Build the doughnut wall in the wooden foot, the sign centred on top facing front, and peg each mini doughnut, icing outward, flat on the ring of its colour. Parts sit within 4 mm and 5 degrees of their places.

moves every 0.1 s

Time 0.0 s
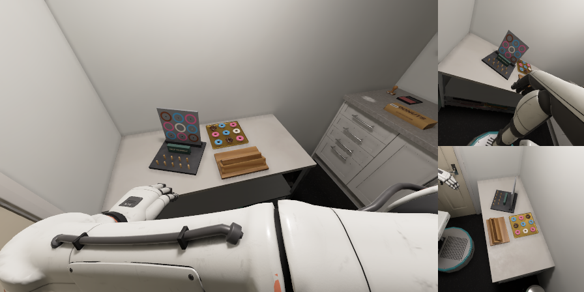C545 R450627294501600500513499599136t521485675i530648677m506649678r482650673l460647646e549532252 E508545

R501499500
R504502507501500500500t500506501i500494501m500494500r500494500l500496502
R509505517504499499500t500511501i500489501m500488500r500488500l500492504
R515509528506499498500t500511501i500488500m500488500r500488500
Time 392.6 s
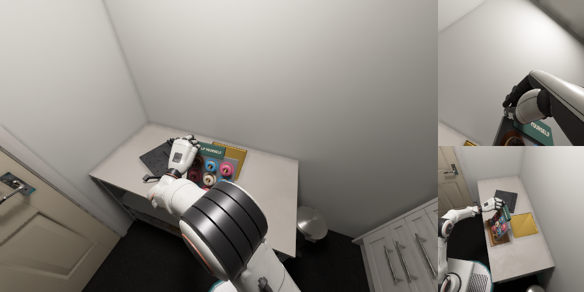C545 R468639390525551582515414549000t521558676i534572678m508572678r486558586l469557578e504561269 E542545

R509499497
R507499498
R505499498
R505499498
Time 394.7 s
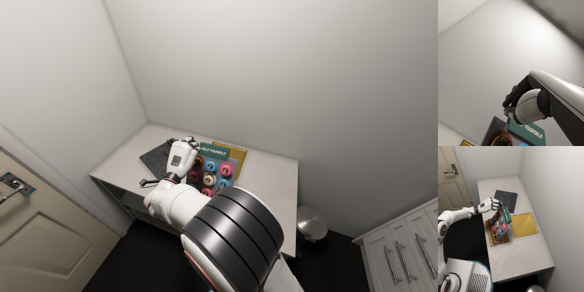C545 R468635382525551582515414549000t521558676i534572678m508572678r486558586l469557578e506556264 E542545

hold
hold
hold
R497493489t500499500i500503500m501503500r500500501
R490490478t500483501i502516502m501519502r500500503l500500502
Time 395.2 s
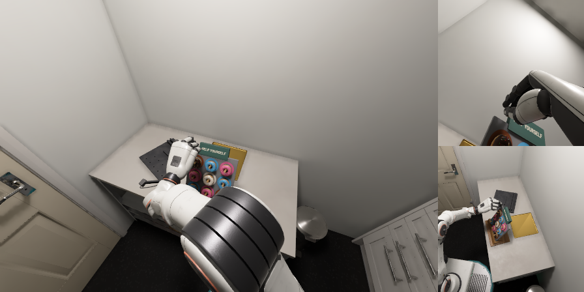C545 R468634380525551582515414549000t521558676i534573678m509573678r486558586l469557578e506555262 E542545

R479500472t501475501i501529502m501537503r500499506l501498504
R470516473t500464500i500532500m500536500r500499507l501498504
R464527478i498520498r500499504l501499504
R465530484t499486499i499514498r500500502
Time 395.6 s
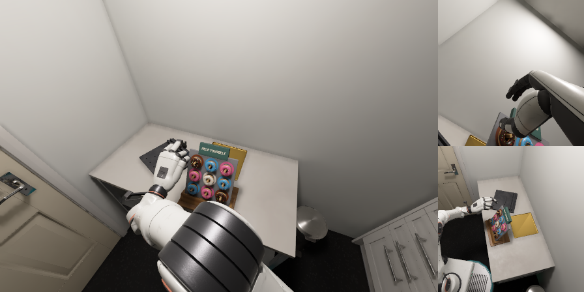C545 R456639370525551582515414549066t522522677i534607679m509613679r486557593l470555583e499559259 E542545

R471528487l500500502
R477524489499500500500t500499500
R482517491
R487512494
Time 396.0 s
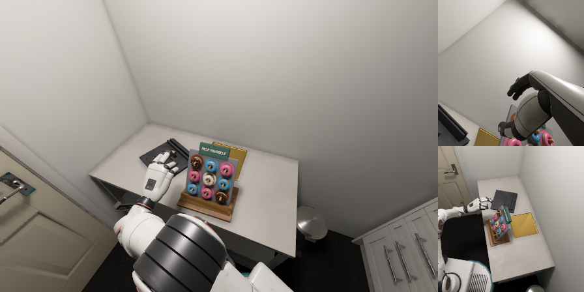C545 R445649365526551582515414549075t521518677i534614678m509614678r486557594l470555585e489569259 E542545

R492508496
R495506497
hold
hold
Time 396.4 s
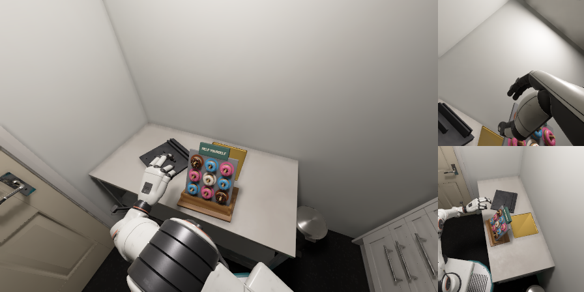C545 R442652364526551582515414549075t521518677i534614678m509614678r486557594l470555585e487571259 E542545

hold
hold
hold
hold
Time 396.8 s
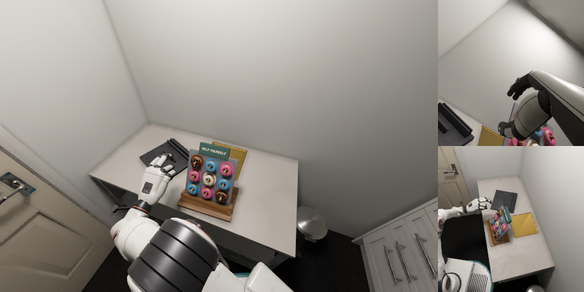C545 R442652364526551582515414549075t521518677i534614678m509614678r486557594l470555585e487571259 E542545

hold
hold
hold
hold
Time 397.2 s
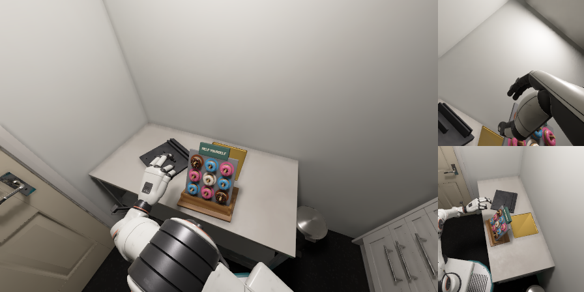C545 R442652364526551582515414549075t521518677i534614678m509614678r486557594l470555585e487571259 E542545

done
